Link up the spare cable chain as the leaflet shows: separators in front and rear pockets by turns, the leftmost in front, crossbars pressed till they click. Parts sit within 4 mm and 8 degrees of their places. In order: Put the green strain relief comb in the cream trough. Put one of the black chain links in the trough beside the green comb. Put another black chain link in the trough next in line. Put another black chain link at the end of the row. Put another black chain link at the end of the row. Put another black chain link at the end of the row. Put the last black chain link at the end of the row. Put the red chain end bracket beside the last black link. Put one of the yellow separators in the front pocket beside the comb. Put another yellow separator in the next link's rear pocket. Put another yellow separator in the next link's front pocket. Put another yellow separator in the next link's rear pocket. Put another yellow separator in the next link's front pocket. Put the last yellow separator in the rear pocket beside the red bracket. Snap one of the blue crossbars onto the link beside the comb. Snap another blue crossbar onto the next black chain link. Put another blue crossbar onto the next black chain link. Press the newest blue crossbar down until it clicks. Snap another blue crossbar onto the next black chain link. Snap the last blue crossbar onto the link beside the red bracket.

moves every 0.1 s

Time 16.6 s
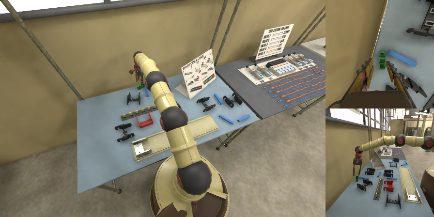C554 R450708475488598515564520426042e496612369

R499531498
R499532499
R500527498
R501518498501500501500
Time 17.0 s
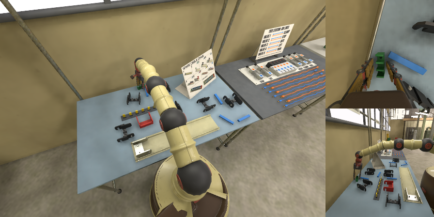C554 R449721475488598515564519426042e496621370

R501507497
hold
hold
R500499498500500500474
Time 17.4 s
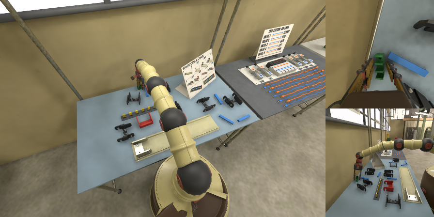C554 R449722475487598515564520426042e496622370

hold
hold
hold
hold
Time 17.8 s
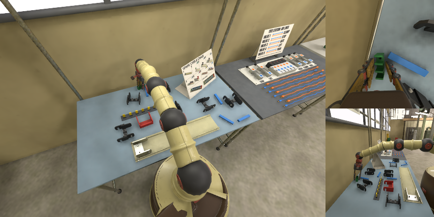C554 R449722475487598515564520426034e496623370

hold
hold
hold
hold
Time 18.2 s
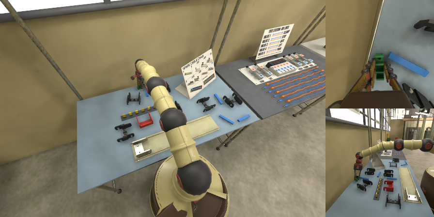C554 R449722475487598515564520426024e496622370

hold
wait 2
R501486497
R501472495
R501456486500497499500
